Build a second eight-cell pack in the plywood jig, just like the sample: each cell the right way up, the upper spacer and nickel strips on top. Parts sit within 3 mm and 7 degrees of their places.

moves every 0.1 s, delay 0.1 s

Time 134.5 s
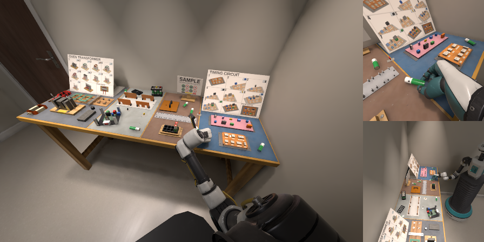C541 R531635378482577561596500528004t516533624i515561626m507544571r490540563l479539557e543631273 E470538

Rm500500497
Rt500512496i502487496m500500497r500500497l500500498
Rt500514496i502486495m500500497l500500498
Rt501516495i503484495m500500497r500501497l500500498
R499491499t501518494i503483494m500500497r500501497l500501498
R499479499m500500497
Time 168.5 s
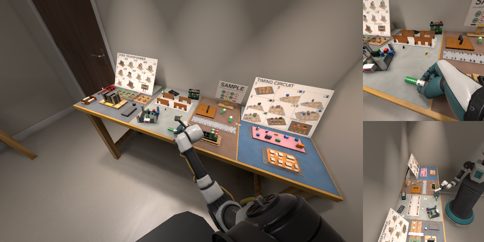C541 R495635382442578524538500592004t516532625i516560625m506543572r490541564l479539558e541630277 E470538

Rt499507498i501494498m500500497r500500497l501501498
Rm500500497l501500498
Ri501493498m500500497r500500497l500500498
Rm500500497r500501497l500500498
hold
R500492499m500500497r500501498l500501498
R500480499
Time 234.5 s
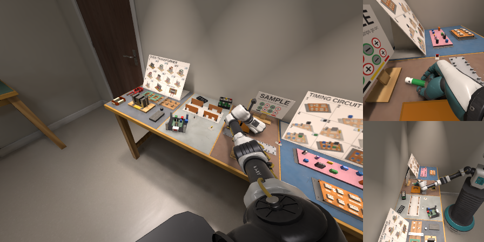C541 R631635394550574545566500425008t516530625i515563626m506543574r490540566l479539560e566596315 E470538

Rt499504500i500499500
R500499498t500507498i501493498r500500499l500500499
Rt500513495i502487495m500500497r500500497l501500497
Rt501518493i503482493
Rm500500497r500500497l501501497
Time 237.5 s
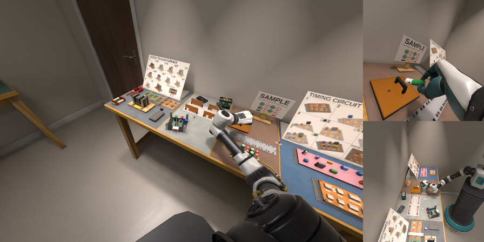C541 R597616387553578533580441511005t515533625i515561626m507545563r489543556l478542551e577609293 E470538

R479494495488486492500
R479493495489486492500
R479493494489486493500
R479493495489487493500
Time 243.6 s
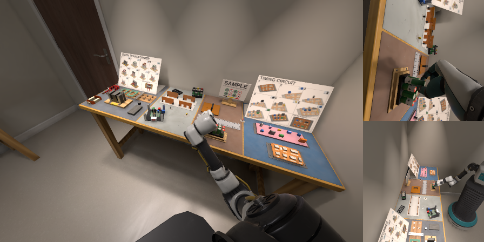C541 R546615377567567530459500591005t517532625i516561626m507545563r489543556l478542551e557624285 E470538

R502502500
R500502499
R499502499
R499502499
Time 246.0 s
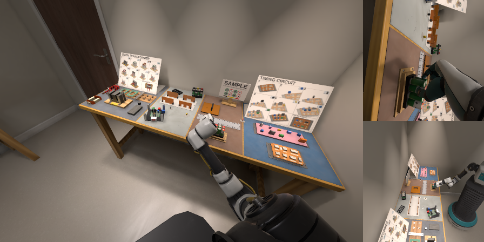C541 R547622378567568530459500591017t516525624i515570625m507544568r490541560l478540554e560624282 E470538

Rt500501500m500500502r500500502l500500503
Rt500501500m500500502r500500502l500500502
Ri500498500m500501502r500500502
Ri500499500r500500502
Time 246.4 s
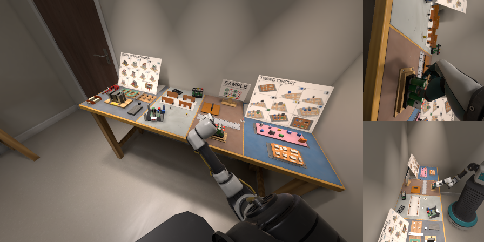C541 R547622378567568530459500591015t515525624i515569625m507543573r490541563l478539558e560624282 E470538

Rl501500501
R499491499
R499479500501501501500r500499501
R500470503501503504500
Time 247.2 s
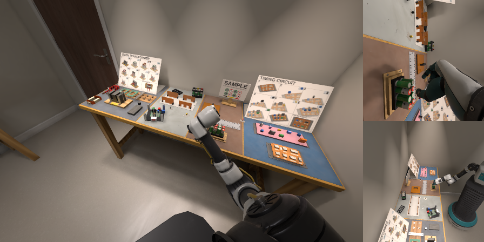C541 R547610382559577525469492595025t515519625i515575626m507544574r490540566l479539560e560620291 E470538

R501492514503511516500
R501495513503511516500
R501496514503511516500
R501497514502511516500
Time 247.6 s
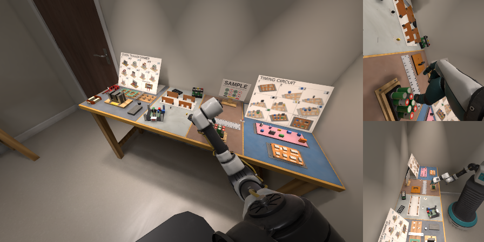C541 R547609388544588520487484598042t515508625i515586625m507544574r490540566l479539560e562615298 E470538

R501497513502511516500
R501497513503511516500
R501497513503511516500
R501497513503511515500
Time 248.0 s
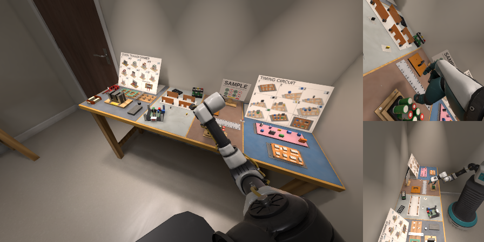C541 R547609394526595517507480598042t515508625i515586625m507544574r490540566l479539560e564611302 E470538

R501497513503511516500
R501498513502511516500
R502498513502511516500
R502497513503512516500
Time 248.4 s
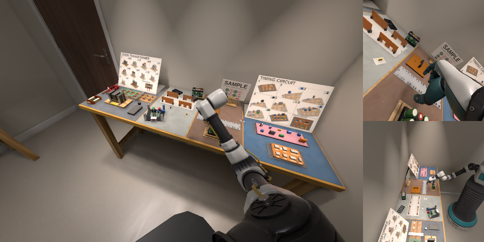C541 R547609400506598517527482594042t515508625i515586625m507544574r490540566l479539560e565608305 E470538

R502498513503512516500
R501499513503511515500
R501499512502511515500
R501500512502511516500
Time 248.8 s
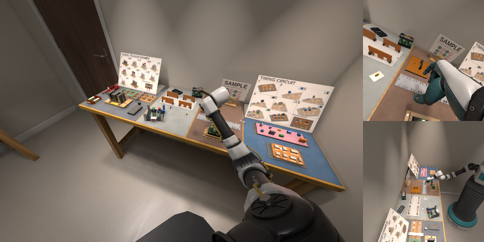C541 R547609406487597522546486588042t515508625i515586625m507544574r490540566l479539560e566605307 E470538

R502501512503511516500
R501507512503511515500
R501515511503511515500
R500515508502508512500
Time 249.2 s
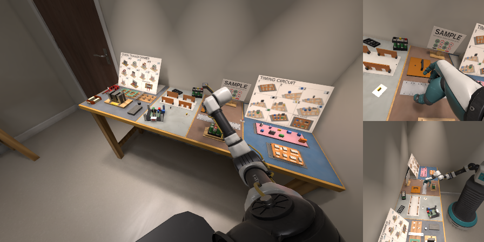C541 R547611412470591528561496579042t515508625i515586625m507544574r490540566l479539560e567604308 E470538

R500508504
R500500500
hold
hold
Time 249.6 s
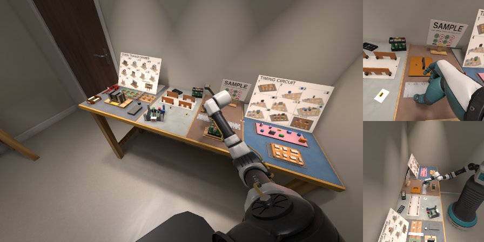C541 R547615414464588531565500576042t515508625i515586625m507544574r490540566l479539560e567605307 E470538

hold
B503500500
B508501500
B515502500
B521502500
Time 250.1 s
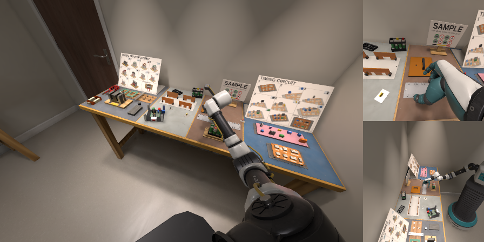C541 R547614414464588531565500576042t515508625i515586625m507544574r490540566l479539560e566605308 E470538

B527502500
B532503501
B537504501
B542504500
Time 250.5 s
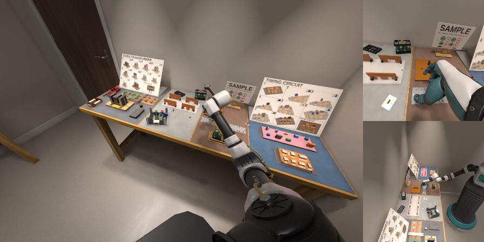C541 R547615414464588531565500576042t515508625i515586625m507544574r490540566l479539560e566605307 E470538

B545504500
B548505501
B550505501
B552505500
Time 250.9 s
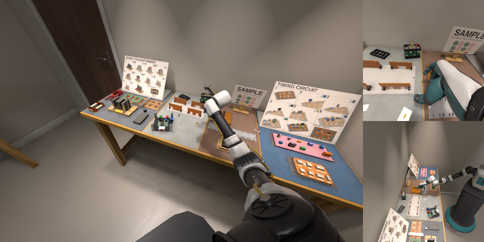C541 R547615414464588531565500576042t515508625i515586625m507544574r490540566l479539560e566605307 E470538

B553505500
B553506501
B552506501
B550505501
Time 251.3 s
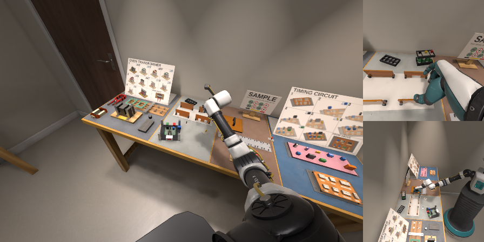C541 R547615414465588531565500576042t515508625i515586625m507544574r490540566l479539560e566605307 E470538

B547504500
B544504500
B541504500
B536504501
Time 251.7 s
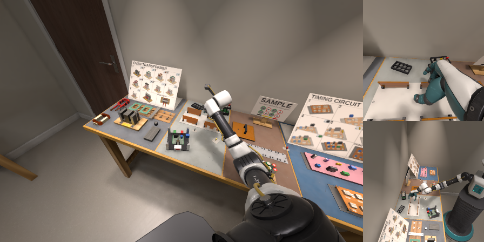C541 R547615413465588531565500576042t515508625i515586625m507544574r490540566l479539560e566604308 E470538

B531503501
B526502500
B520502500
B514502500
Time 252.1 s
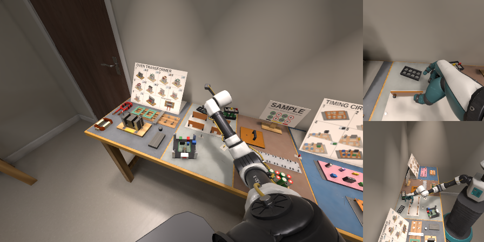C541 R547615413465588531565500576042t515508625i515586625m507544574r490540566l479539560e568604306 E470538

B507501500
hold
hold
hold
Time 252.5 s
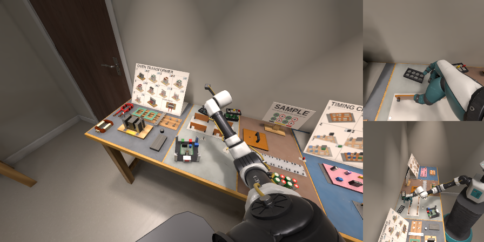C541 R547614413465588531565500576042t515508625i515586625m507544574r490540566l479539560e568604306 E470538

hold
hold
R504504516
R509510531
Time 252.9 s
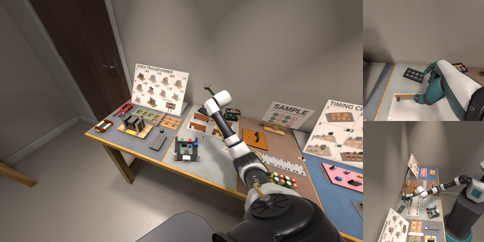C541 R547615414464588531565500576042t515508625i515586625m507544574r490540566l479539560e567605307 E470538

R509513537
R507513533
R504514524
R501516515
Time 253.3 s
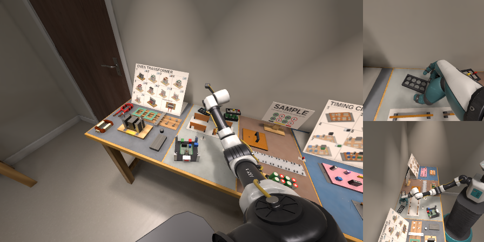C541 R550620427464588530565501576042t515508625i515586625m507544574r490540566l479539560e556600315 E470538

R499511507
R499503501
hold
hold
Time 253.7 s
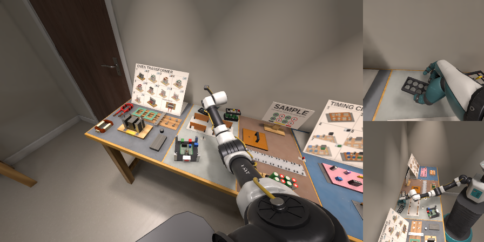C541 R551625432464588531565500576042t515508625i515586625m507544574r490540566l479539560e552599318 E470538

hold
R498507500
R496516502500501500500
R494519502
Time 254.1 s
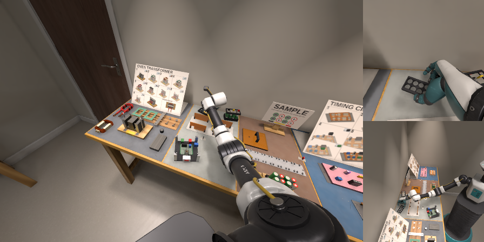C541 R550628432465588531565500576042t515508625i515586625m507544574r490540566l479539560e551599318 E470538

R495515502
R496512501
R497509501500500500500
R498504500
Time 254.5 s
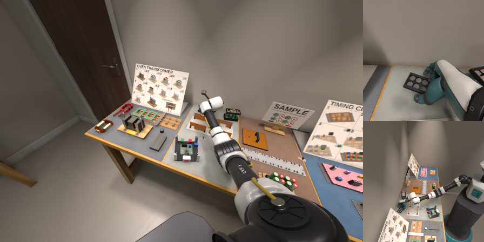C541 R548635433465588531566500575042t515508625i515586625m507544574r490540566l479539560e548599318 E470538

R499500499
Rt499500500
Rt499506500i500495500
hold
Rt500505500i500495500
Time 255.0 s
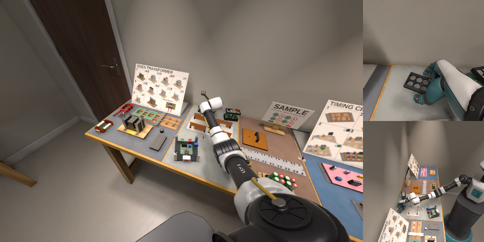C541 R548635434464588531566500575042t516507624i515585625m507544574r490540566l479539560e547599319 E470538

Rt499504500i500495500
Rt499504500i500495500
Ri500495500
Rt499504500i500495500
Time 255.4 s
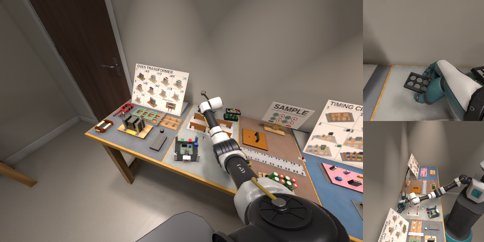C541 R548635434464588531566500575035t516511625i515579625m507544574r490540566l479539560e547599319 E470538

Rt499504500i500495500
Rt499504500i500495500
Rt499505500i500498500
Rt499504500i500497500
Rt499508499i500493499m500500498r500500498l500500498
Rt500512499i501488498m500500497r500500497
Rm500500497r500500497l501500497
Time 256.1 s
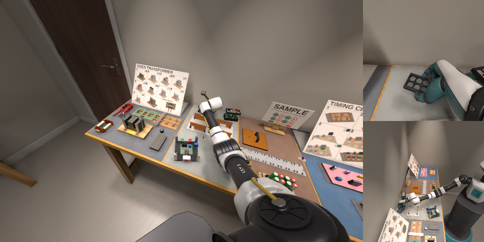C541 R548635434465588531566500575031t516513625i515575626m507544574r490540565l479539559e547599319 E470538

Rt500513499i501487498m500500497r500500497
Rm500500497r500500497l501501497
Rm500500497r500500497
hold
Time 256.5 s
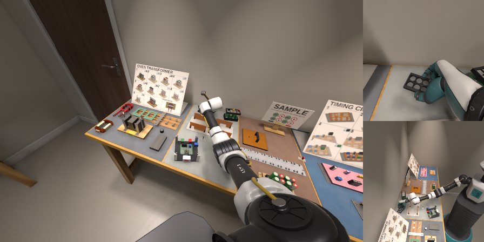C541 R548635434465588531566500575030t516514625i515574626m507544569r490540561l479540555e547599319 E470538

Rm500500497r500501497l500500498
hold
R500494497m500500497l500500498
R501483497500499500500
R502470495502496501500t500513498m500501498r500501498l500501499
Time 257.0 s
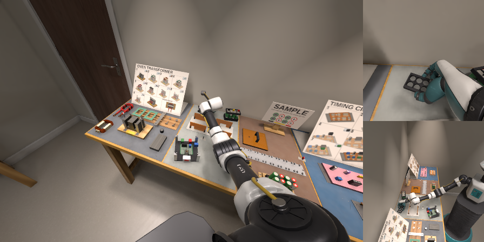C541 R548635434465588531566500575030t516514625i515574626m507544565r490541558l479540553e547599319 E470538

R503464489504490503500
R501466483504485503500
R496469480504483502500m500500499r499502499l500501499
R489473478503482501500
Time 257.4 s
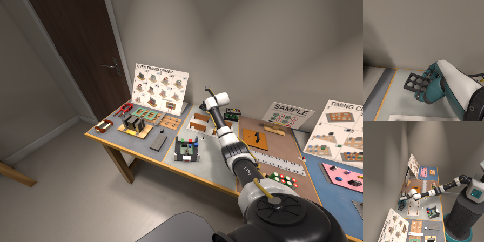C541 R549623430459586530556499583030t516514624i515574626m507545563r490542556l478541552e557600315 E470538

R484477476502481501500
R480480474502480500500
R478482471501480500500
R477485469500481499500
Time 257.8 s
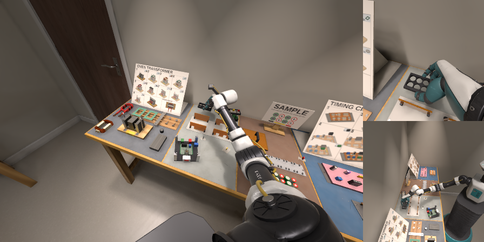C541 R543614421451585521533495594030t516514624i515574626m507545563r489543556l478542551e570599310 E470538

R476487468500481499500
R474489466500481499500
R474491464499481498500
R475493462498481498500
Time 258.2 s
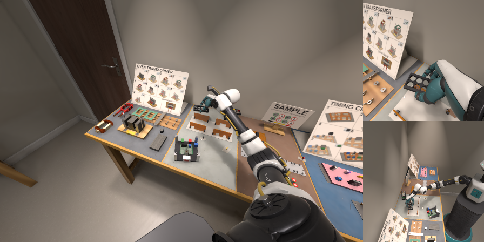C541 R533609408449586509508494600030t515514624i515574626m507545563r489543556l478542551e579597306 E470538

R475495461498481498500
R475496459497481498500
R476498458497481497500
R482499466497485498500
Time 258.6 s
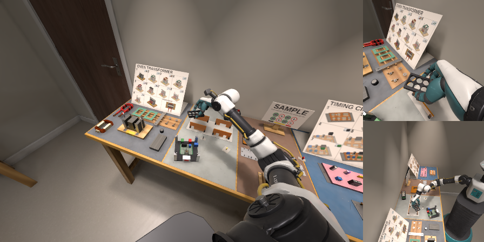C541 R522608392452587493481497598030t515514624i515574626m507545563r489543556l478542551e586593303 E470538

R491499482
hold
R499498499
hold
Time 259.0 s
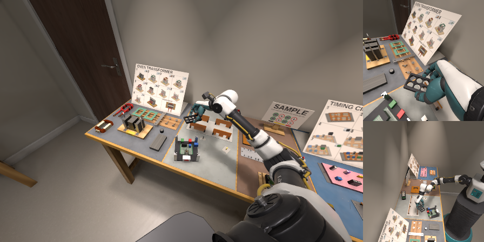C541 R518608383455588485469500595030t515514624i515574626m507545563r489543556l478542551e589591302 E470538

hold
hold
B499500497
B497501489
B493503476
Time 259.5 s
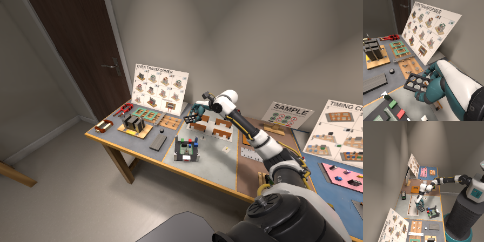C541 R518608383455588485469500595030t515514624i515574626m507545563r489543556l478542551e589591301 E470538

B489505464
B486507452
B483508442
B481509434
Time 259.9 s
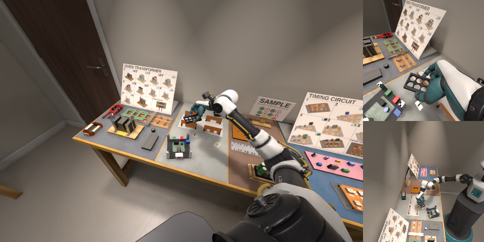C541 R518608383455588485469500595030t515514624i515574626m507545563r489543556l478542551e590590301 E470538

B479510428
B477511422
B477511421
B477511420
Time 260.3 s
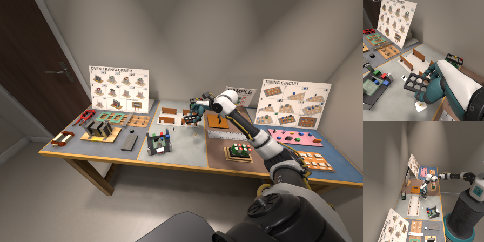C541 R518608383455588485469500595030t515514624i515574626m507545563r489543556l478542551e589590301 E470538

B478511423
B479510428
B481509435
B483508442
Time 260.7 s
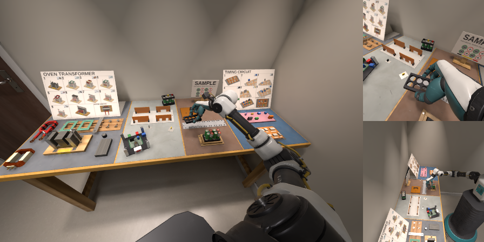C541 R518608383455588485469500595030t515514624i515574626m507545563r489543556l478542551e589591302 E470538

B486506452
B490505464
B493503477
hold
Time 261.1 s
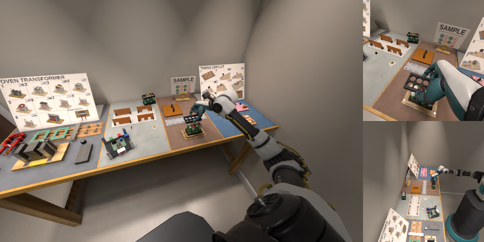C541 R518608383455588485469500595030t515514624i515574626m507545563r489543556l478542551e589591302 E470538

hold
hold
hold
hold
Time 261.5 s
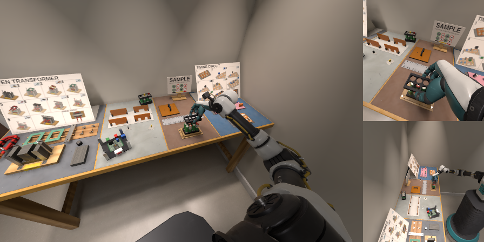C541 R518608383455588485469500595030t515514624i515574626m507545563r489543556l478542551e589591301 E470538

hold
R499503498
R499509499
R499512499
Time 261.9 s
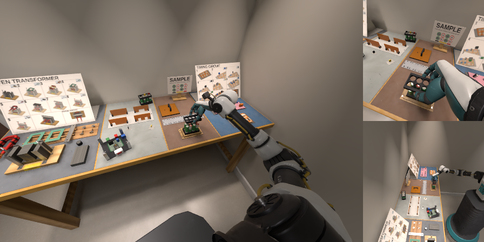C541 R518608383455588485469500595030t515514624i515574626m507545563r489543556l478542551e589591302 E470538

R500510499
hold
R500500499501500500500
hold
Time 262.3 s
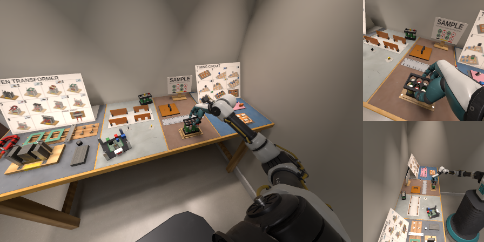C541 R518613383455588485469500595030t515514624i515574626m507545563r489543556l478542551e588593300 E470538

hold
hold
R499501498500500499500
R499504498
R498505498500501499500
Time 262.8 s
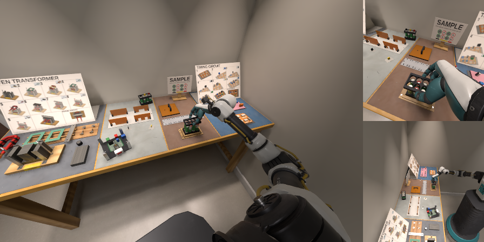C541 R518613383455588485469500595030t515514624i515574626m507545563r489543556l478542551e588593300 E470538

R499505498500501499500
R499504498
R500504499
R500503499
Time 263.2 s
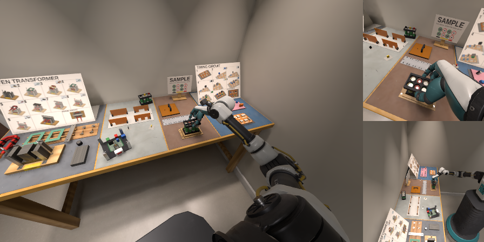C541 R518616383456589486469500595030t515514624i515574626m507545563r489543556l478542551e587596299 E470538

R499503499
R499503498
R499503498
hold
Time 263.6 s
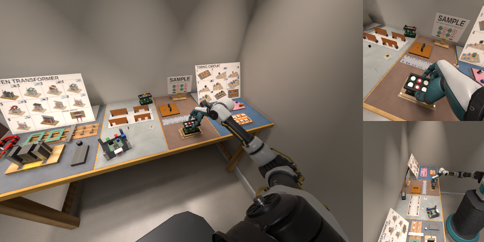C541 R518618383456589486470500595030t515514624i515574626m507545563r489543556l478542551e586597299 E470538

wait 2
Rt501506500i501493499
Rt501500500i500499500
Rt500498500i500502500
Rt500496500i500504500
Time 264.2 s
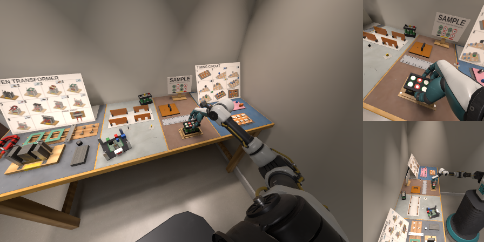C541 R518619383456589486469500595032t516513625i515575626m507545563r489543556l478542551e586597299 E470538

Rt499491500i500511500m500499503r500499502l500499501
Rt499494500m500499507r501496504l501497503
Rt500499500i500506500m500498507r500499505l500499504
Ri500501500m500500506r500499503l501499503
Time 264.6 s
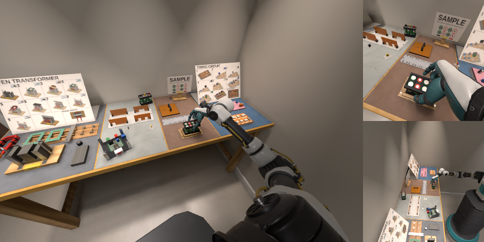C541 R518619383456589486469500595044t515506625i515586626m507544567r490540559l478540553e586597299 E470538

Rt500502500m499500505r500501505l500501504
Rl501499504
Rm500500502l501499504
Rr500500502
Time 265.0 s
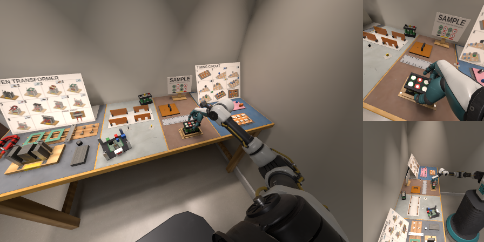C541 R518619383456589486469500595041t515508625i515586626m506543573r490541564l478540558e586597299 E470538

hold
R499496499r500499501
R498486499r500499501
R495476500501498499500
R483477502503492498500
